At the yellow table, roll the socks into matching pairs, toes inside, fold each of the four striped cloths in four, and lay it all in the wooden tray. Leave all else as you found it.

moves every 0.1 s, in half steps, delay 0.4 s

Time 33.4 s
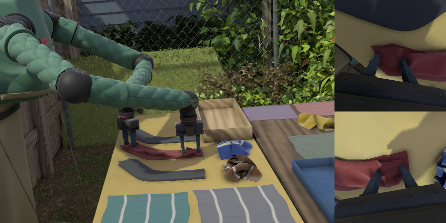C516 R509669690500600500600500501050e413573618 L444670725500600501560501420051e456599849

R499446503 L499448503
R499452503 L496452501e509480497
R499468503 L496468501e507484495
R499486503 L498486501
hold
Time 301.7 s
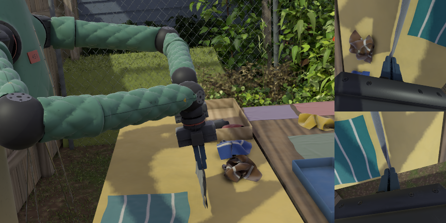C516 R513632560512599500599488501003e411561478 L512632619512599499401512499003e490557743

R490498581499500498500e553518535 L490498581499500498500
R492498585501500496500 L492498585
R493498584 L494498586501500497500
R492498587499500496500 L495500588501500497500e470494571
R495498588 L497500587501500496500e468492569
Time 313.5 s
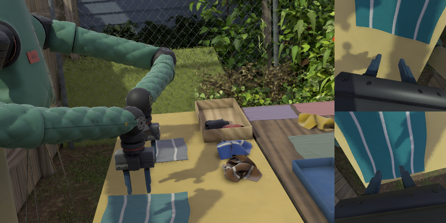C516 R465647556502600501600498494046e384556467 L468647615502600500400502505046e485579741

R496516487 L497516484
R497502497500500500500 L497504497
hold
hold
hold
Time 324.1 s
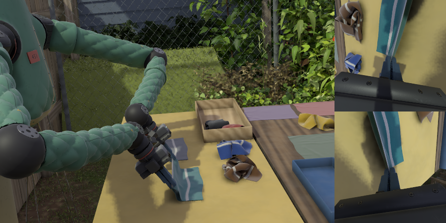C516 R489659590557582499582443498003e406580481 L490660648556583499417556502003e475583770

hold
L499498503
hold
hold
hold
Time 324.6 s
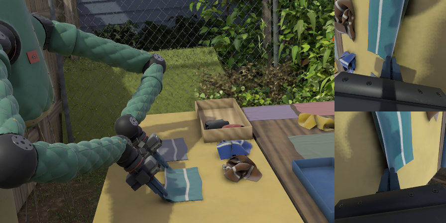C516 R483666591561579499579439498003e402584481 L484666648561579499421561502003e473589767

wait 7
R486496502498500501517 L489494504500500500518
R476492504 L478492503501500502500
R472490503501500502500 L472490503
R473488502501500504500 L471488501501498502500
R473490502 L473490502499498504500
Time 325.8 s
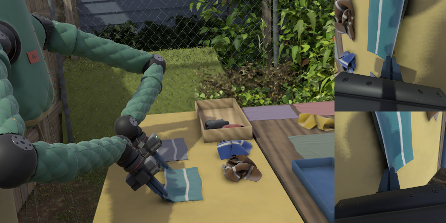C516 R483666591561579499579439498003e402584481 L484667648561579499421561502003e473589767

R476490504499500503500 L475490502499500504500
R484494503 L484492503
L492496502
hold
R498496501
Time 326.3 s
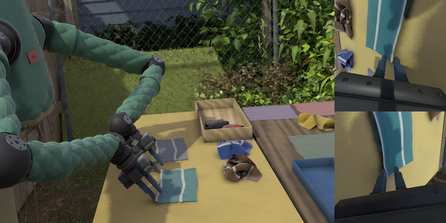C516 R476665591560580499580440498020e400583480 L477665648559581499419559501021e473590767

hold
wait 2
R493480504502506506526 L503480501500506506526e508476504
R487462506502510512500 L508460499500510513500e513456515
R483446507504514518500 L516444499499516517500
R482442510505518522500 L520444498500522521500
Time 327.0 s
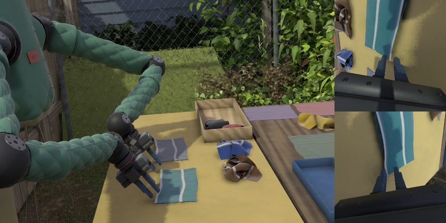C516 R475664591559581499581441498020e399583479 L476664648559581499419559502021e473591768

R487452513507524521500e532488509 L525452494500526521500
R494470513507526515500e534498514 L529470491502528518500
R498482513508528512500 L534482489503530516500
R499484517508528512500 L539484485502530514500
R499484521508528512500 L540484481502530514500
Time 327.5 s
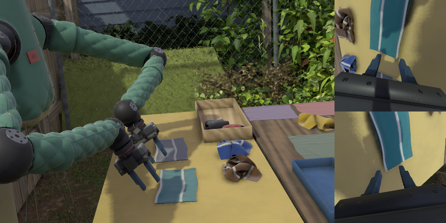C516 R472655592549587496586451489046e402580479 L479655648548587493414549511047e475580772

R499486523509528510500 L540486481502530514500
R500488525509528510500 L539488479502532514500
R497490524507528510500 L539490477502532514500e518464477
R500492525507528510500 L536490476502530514500
R500494525509528510500 L534490476502530512500
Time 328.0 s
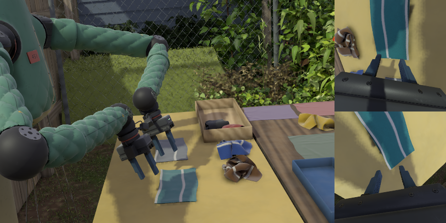C516 R471650595536593492586464464046e409581483 L489650644532593485414536536047e478568774

R500494525509530508500 L527494479502530512500
R500496525509530508500 L522496478504532511500
R502498527510530505500 L519498479505532509500
R506498525509530503500e519518521 L516498478507532508500
R510498526509530501500e519518521 L516498478507532508500
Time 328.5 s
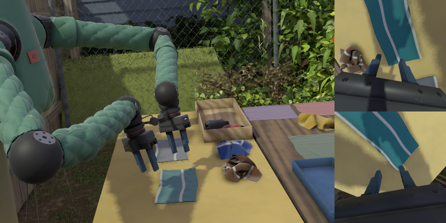C516 R472648601525596492576475440046e415586489 L499648638515597480423524560047e482559769

R513500527509532501500e518522524 L515498476506532506500
R514502529511532503500 L514500477506532506500
R517500526511532501500 L512500477506532506500
R517500526509532501500 L510502478506532506500
R517502526509530501500 L505502477506532506500
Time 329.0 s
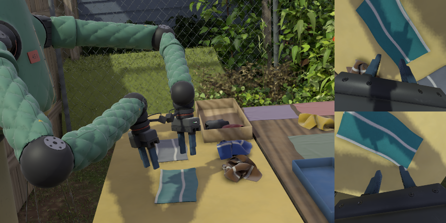C516 R473648608519598494557484420046e419591494 L505648632500599483442514581047e486556760

R519504526509532501500 L502504480508532506500e511504444
R517508522509532501500 L498506482508532504500e511504442
R517516520507532502500 L496516482507532502500e508512445
R517526520506532500500 L493526483505532503500e504520453
R513526515504526499500 L493526490504526501500
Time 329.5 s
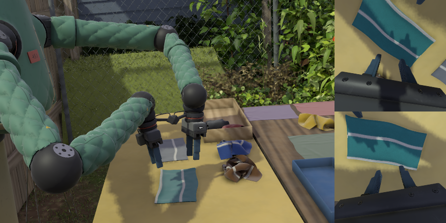C516 R478649614515599498532493405046e422598499 L509649625490599490468506594047e489556749

R507518510502518499500 L494518494502518499500
R504506507502508499500 L495508497500510500500
hold
hold
R496498501
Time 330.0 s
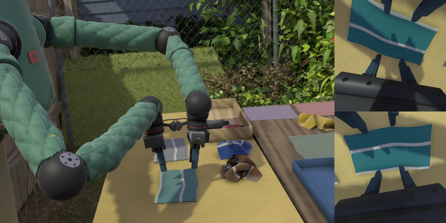C516 R483654619514599500504499400046e423605505 L508655620486599499495500600047e491557738

hold
hold
R496506501500502500500 L496506499
R496518501 L491516499500502500500
R494528500500504500500 L489528497500504500500
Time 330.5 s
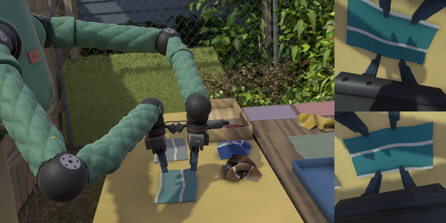C516 R483656620514599500501500400046e423606506 L508656620486599500500500600047e491558736

R494534500499506498500 L489534497499504498500
R491538499 L486538496499504498500
R491538499500504500500e495510504 L486538496500504500500e496526476
R494528500500504500500 L489530497500504500500
R496518501 L491518499
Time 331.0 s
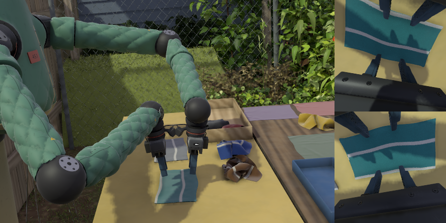C516 R483659619514599500499501400046e421608506 L507660619485599500501500600047e491561735

hold
R496500501 L496500501
hold
hold
hold
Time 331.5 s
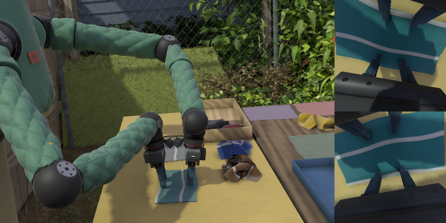C516 R481668619514599500495500400046e419610506 L504669618486599501504500600047e490565733

R499500503 L499498503
L499500503
R499502503 L497502503
L496502501
L498502501
hold
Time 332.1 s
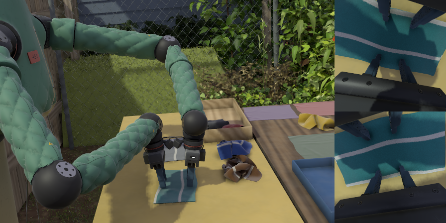C516 R481669619514599500495500400046e419611506 L504669618486599501504500600047e490565732

hold
hold
R499502503 L499502503
hold
R498502501
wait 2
R499502503
hold
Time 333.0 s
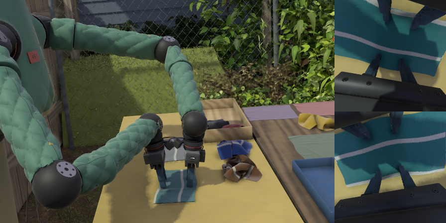C516 R481669619514599499495500400046e419611506 L504670618486599501504500600047e490566732

hold
hold
R498498501
R498500501
R499502503
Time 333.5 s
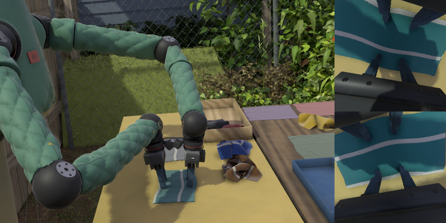C516 R481669619514599499495500400046e419611506 L504670618486599501504500600047e490566732

R499502503
R499504503
hold
hold
R499502503500500500490 L497502503500500500490
R499502503500500500490 L497504503500500500490
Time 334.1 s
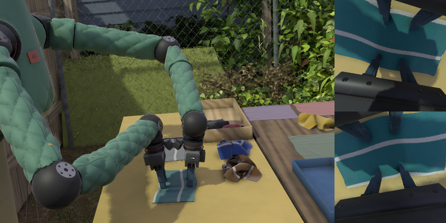C516 R481670619514599499495500400046e418611506 L504670618486599501504500600047e490566732

R499502503500500500490 L499502503500500500490
R499504503500500500490
R498502501500500500490
R498502501500500500490 L497504503500500500490
R498502501500500500490 L497502503500500500490
R497502503500500500491 L499502503500500500490
R497504503500500500491 L499502503500500500490
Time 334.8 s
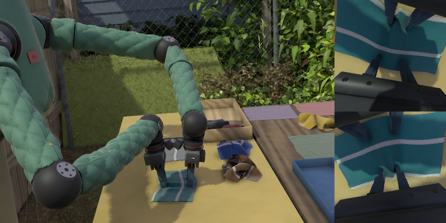C516 R481670619514599499495500400029e419611507 L504670618486599501504500600047e490566732

R499504503500500500494 L499504503500500500490
R498502501500500500494 L499504503500500500490
R496502501500500500495 L499502503500500500491
R496504501500500500495 L499502503500500500491
R498504501500500500495 L497502503500500500495
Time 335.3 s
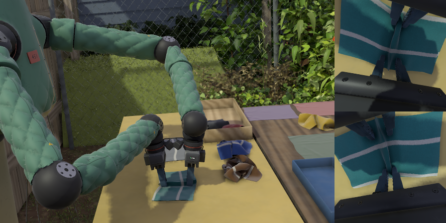C516 R482670619514599499495500400012e419611506 L504670618486599501504500600027e490566732

L497504503500500500495
R496502501
L499502503
hold
R499504503 L499502503500500500490
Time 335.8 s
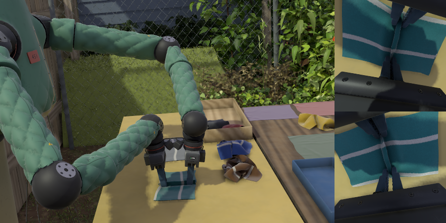C516 R482670619514599500495500400010e419611506 L504670618486599501505500600004e490566732

hold
R496502501
hold
hold
R498504501 L497504503
hold
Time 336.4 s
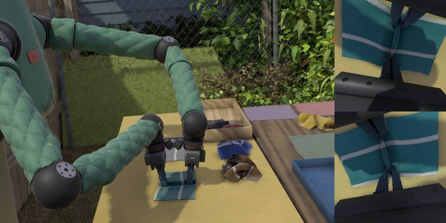C516 R482670619514599500495500400010e419611506 L504670618486599501505500600003e490566732

L499502503
hold
hold
R496502501
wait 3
R497494503 L498494501
R496484501 L498484501
R496470501 L498470501
R497460503 L497458503
R497454503 L496454501
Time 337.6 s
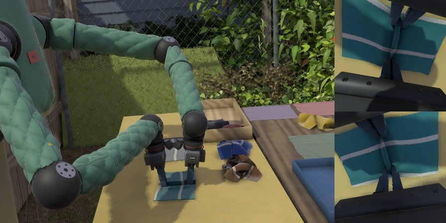C516 R482670619514599500495500400010e418611506 L504670618486599501505500600003e490566732

R497456503497500499500 L497456503
R497466503 L499466503e504484492
R497476503 L500476500e503488491
R499486503 L500486500e501498491
R498494501 Le499508492
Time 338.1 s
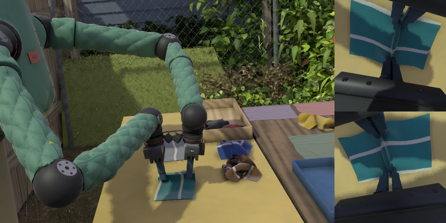C516 R481662619514599500495500400009e420609506 L504662618486599501505500600003e491562734

hold
hold
R497474503 L497474503499498498500
R499448503 L497448503
R499422503500498500500e524470496 L499422504
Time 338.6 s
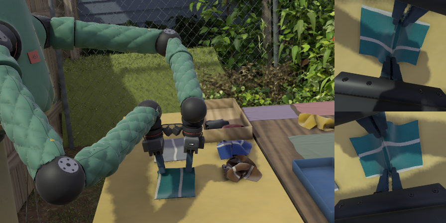C516 R481657619514599499495499400009e421608506 L504657618486599501505500600003e491559734

R499412503501496502500 L499410504500498500500
R501414504 L500414506
R499430504501496502500 L500428506500494500500e503466503
R502446508500486500500 L502446514500484500500
R507458508500474500500 L507456521500474500500
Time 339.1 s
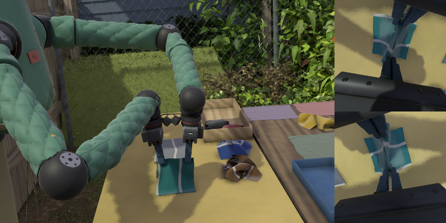C516 R481646619514599499496500400008e423605505 L504646618487599500504500600003e492554737

R511464513500466500500 L508466531500468500500
R514468518500464500500 L511466541500464500500
R517470522500466500500 L512470551500464500500
R518474524500466500500 L514474556500466500500e490490547
R521478525500466500500e530482516 L512480557500466500500e489492550
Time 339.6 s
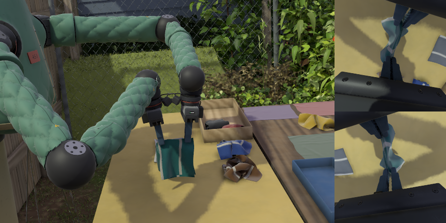C516 R482632620514599501507500400008e429598505 L505632621487599499492500600003e492545742

R521484527500464500500 L510482558500464500500e486496553
R521486527500464500500 L508488556500464500500e485498551
R519492527499466498500 L504492553499466498500
R519494527499466498500 L503494549499466498500
R519494527497466497500 L501492548497466497500
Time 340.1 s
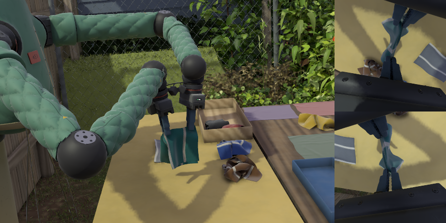C516 R487625625513599506538500407008e436593507 L508625633488599495462500592003e489540756

R518496530497464497500 L499496551497464497500
R519494532499466496500 L499496551499464498500
R521494533499466498500 L501496548499466498500
R519496534499466498500 L500496546499466496500e480500542
R521496533499466496500 L498496547499466496500e479502540
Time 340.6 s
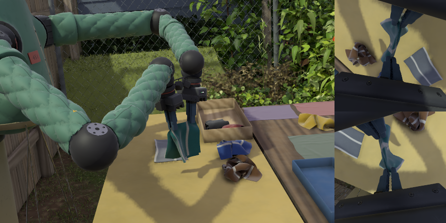C516 R494623633511599508568498427008e442590512 L510623648492599490432502573003e483539771

R522496535499466496500 L499496549497466499500e479500538
R520498536499466496500 L499498549497466499500
R520496538499466496500 L499496549499466496500
R520496538499466496500 L496496547499464496500
R523494539499464496500 L497496549499464496500
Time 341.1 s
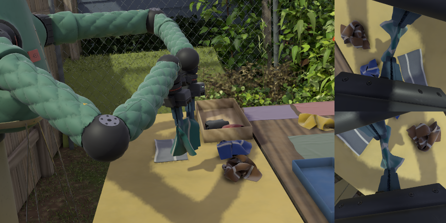C516 R499623640511599511586496449004e449588518 L510623659498599487414505551003e477538784

R524496541499464496500 L496496547499466498500
R523498539499466496500 L494498546499466498500
R516498531499474498500 L495498535499472498500
R511496522499482498500 L495496525499480498500
R506496511499490498500 L495496512e496498508
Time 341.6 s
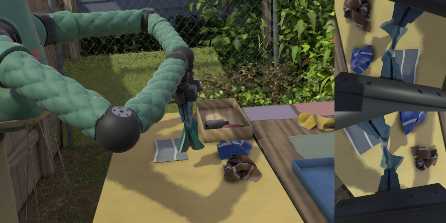C516 R505623650510599513597493478004e456585526 L510623672505599486403508521003e469538796

hold
hold
hold
hold
hold
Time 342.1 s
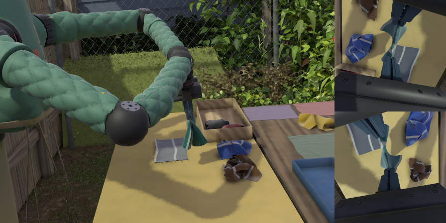C516 R509623658509599514600491500004e461584533 L509623681509599486400510500003e464538804

hold
hold
hold
hold
hold
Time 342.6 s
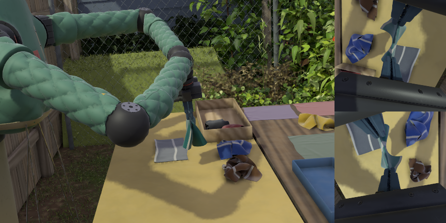C516 R509623658509599514600491500004e461585533 L509623681509599486400509500003e464538804

hold
hold
hold
hold
R498494501 L498494501499498498500
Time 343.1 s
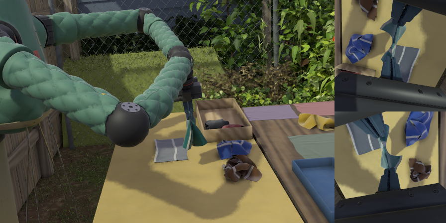C516 R510623658509599514600491499004e461585533 L509623680509599486400509500003e464538804

R499494503499500498500 L498494501501498496500
L498494501
R496496499499500498500
hold
hold
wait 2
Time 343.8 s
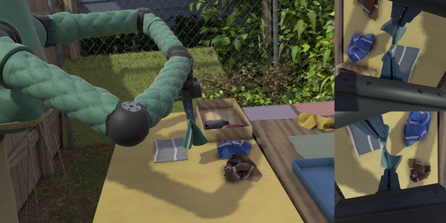C516 R510622659509599514600491499004e461585534 L509622681511598486401511500003e463538804

R499496496 L497496497
R498496494
hold
L497498497
hold
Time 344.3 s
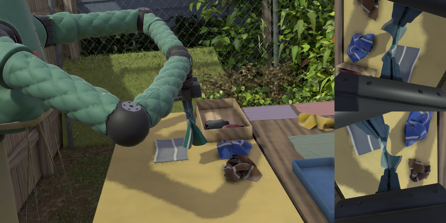C516 R509622659510599514600490499004e461584534 L509622681511598486401511500003e463538804

R497498499
hold
B500503500
B500509500
B500517500
B499524500
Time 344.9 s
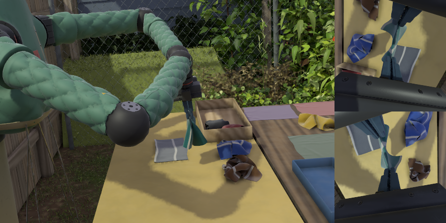C516 R510622658510599514600490499004e461584533 L509622680511598486401511500003e464538804

B499530500
B499536500
B499541500
B499545500
B499550500
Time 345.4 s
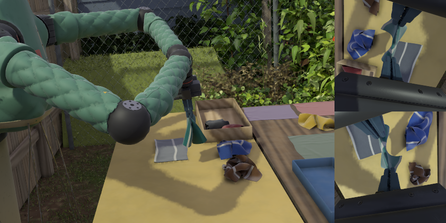C516 R510622665510599514600490499004e462584540 L509622688511598487401511500003e464538810

B498554500
B498556501
B498559501
B499560500
B499562500
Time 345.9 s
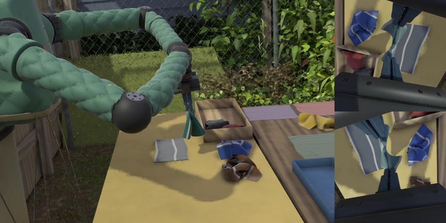C516 R510622686510599514600490499004e462584562 L510622708511598487401511500003e465538833

B498562501
B498560501
B499557500
B499556500
B498552501
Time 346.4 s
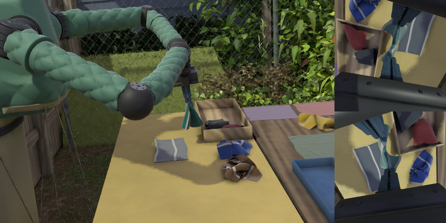C516 R511622721510599514600490500004e463584593 L511622743511598486401511500003e465538863

B498548501
B499544500
B499539500
B499533500
B499527500
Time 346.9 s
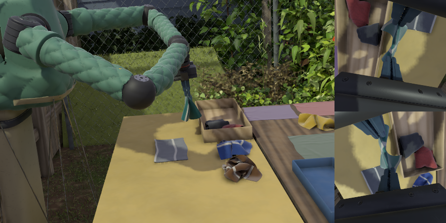C516 R512622750510599514600490500004e464584622 L511622772511598486401511499003e466538893

B500521500
B500514500
B500507500
hold
hold
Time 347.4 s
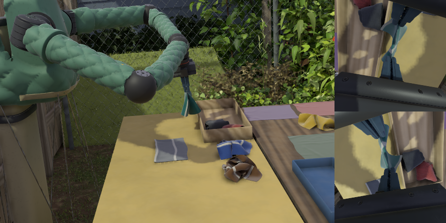C516 R512622767510599513600490500004e464584641 L512622789511598486401511499003e466538912

hold
hold
hold
hold
hold
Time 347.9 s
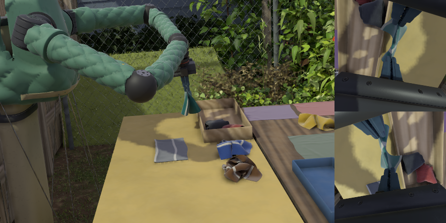C516 R512622770510599514600490500004e464584645 L512622793511598487401511499003e466538916

hold
R511496501 L513496500
R527494504 L529494505
R543494511499500498500 L545494511499500498500
R555494514501500496500 L555494514
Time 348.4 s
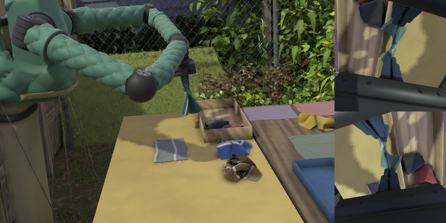C516 R512622771510599514600490500004e465584646 L512622793511598486401511499003e466538916

R559494515 L560494517501500497500
R559494513 L561494514e514500483
R561494512499500496500 L562494512501502496500e516500478
R560496510 L560494510e515502481
R560496510501500496500 L562494510499500496500
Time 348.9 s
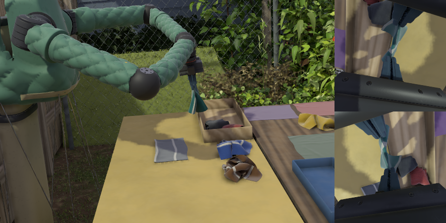C516 R523622773511598514599489500004e467583650 L522622796511598486401512500003e466538916

R560496510501500496500 L562496510
R562498510501500496500 L564498509
R566500510501500496500 L566500510501500496500
R566504508 L566504508e520510471
R564506509501500496500 L564506509501500496500e523510467
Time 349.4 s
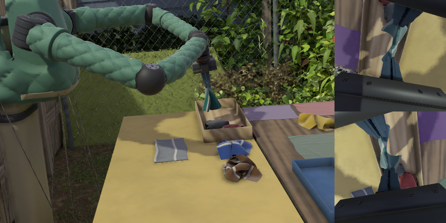C516 R538621777513598513599487500004e472581658 L537621799513598486401513501003e468537913

R560508504e518496543 L559508507501500496500e523514466
R552514500500500494500 L553514502501500496500e524524463
R546522498499502492500 L546524498500500494500e522526464
R535546497499502492500 L535544499499498492500e517536469
R537546499499500492500 L535546499501498489500e520536464
